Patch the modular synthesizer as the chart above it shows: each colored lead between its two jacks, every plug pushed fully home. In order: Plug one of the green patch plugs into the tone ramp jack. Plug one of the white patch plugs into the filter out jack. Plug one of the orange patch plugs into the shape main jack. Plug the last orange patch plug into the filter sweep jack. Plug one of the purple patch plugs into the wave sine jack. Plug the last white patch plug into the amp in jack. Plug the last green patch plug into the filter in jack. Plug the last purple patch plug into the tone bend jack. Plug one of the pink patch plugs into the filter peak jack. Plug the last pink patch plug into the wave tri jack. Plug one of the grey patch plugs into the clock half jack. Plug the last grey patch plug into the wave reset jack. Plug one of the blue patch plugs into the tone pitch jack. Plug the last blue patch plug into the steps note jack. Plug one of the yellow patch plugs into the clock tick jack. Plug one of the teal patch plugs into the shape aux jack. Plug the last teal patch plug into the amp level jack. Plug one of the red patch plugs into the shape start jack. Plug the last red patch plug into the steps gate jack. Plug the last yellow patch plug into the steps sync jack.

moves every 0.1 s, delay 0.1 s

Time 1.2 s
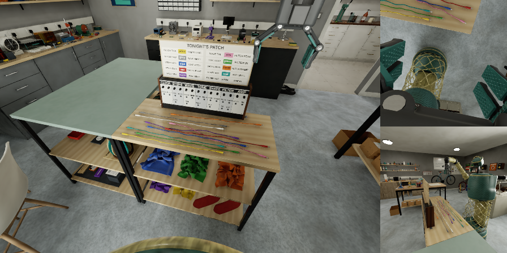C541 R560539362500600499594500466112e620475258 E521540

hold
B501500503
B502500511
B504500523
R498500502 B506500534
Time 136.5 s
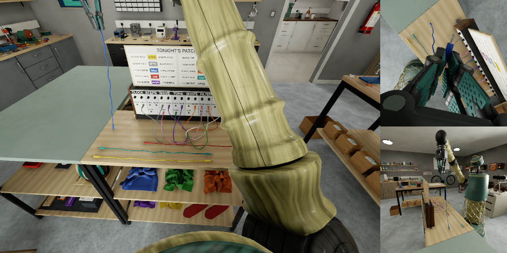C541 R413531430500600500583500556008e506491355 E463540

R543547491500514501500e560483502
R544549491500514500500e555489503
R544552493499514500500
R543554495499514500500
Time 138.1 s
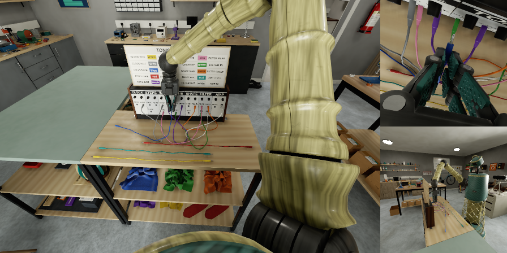C541 R476623429500600499600500496008e553497366 E463540

R502513506e497508507
R500503501e498502502
Re499500500
hold
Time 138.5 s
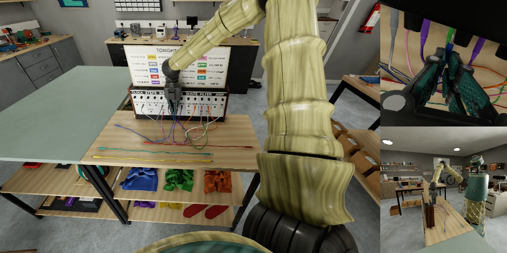C541 R477627431500600500600500496008e552499368 E463540

R499500500
hold
hold
hold
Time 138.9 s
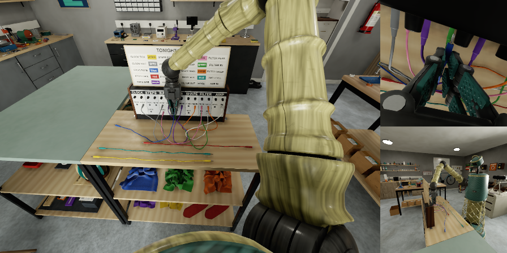C541 R477627431500600500600500496008e552499368 E463540

R499498499
hold
hold
hold
R501500502
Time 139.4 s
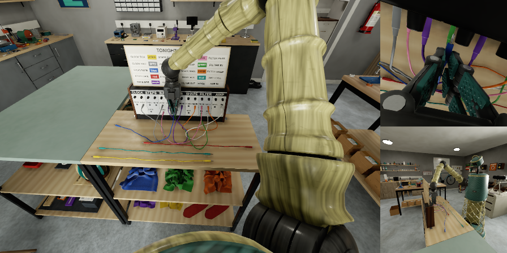C541 R476626431500600500600500496008e552499368 E463540

R501499505
R501499506
R500500505
R500500506
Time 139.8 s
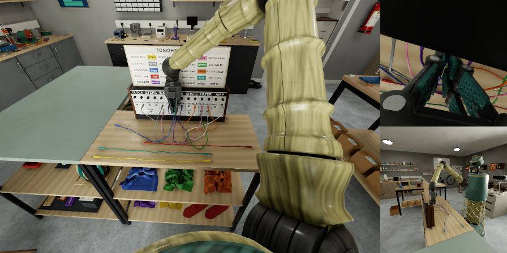C541 R477626434500600500600500496008e552500369 E463540

R500500506
R500500504
hold
hold
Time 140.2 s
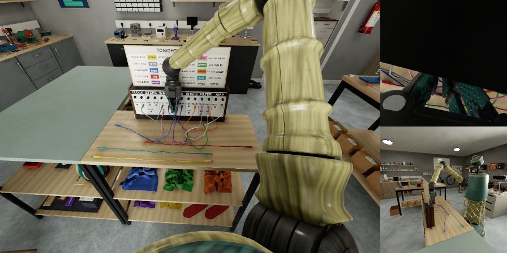C541 R477626435500600499600500496008e552501370 E463540

R500500505
R500500508
R500500509
R500500508
hold
